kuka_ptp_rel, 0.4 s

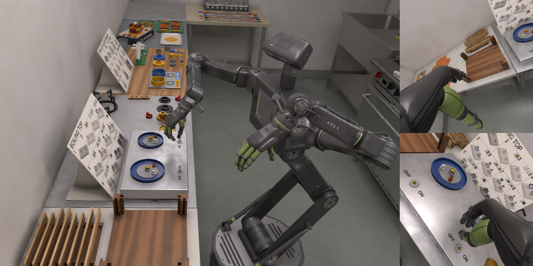R joints 94 48 -93 123 -119 77 -110, 452 -140 125, -8 -2 -100, 99 14 -8, 12, tips 15 33 125, 24 60 125, 6 60 125, -10 40 66, -21 39 59. L joints 34 110 4 120 108 -81 30, 334 374 353, 0 0 -100, -100 0 0, 96, tips 15 12 123, 21 -106 124, 4 -106 125, -13 -107 122, -28 -104 102. Torso joints 403. Base. Camera 827 1192 1060, -29 -78 -55, -95 31 5

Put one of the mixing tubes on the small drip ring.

R: PTP_REL {A1 -1.78, A2 11.78, A3 -0.76, A4 7.19, A5 -4.47, A6 2.11, A7 5.62}
R: GRIP(38.9)
R: SET_thumb({thumb_x 0.0, thumb_y -12.1, thumb_z 0.0})
R: SET_index({index_x 0.0, index_y 13.0, index_z 0.0})
R: SET_middle({middle_x 0.0, middle_y 13.0, middle_z 0.0})
L: PTP_REL {A1 -0.14, A2 0.04, A3 0.08, A4 -0.02, A5 0.01, A6 0.05, A7 0.01}
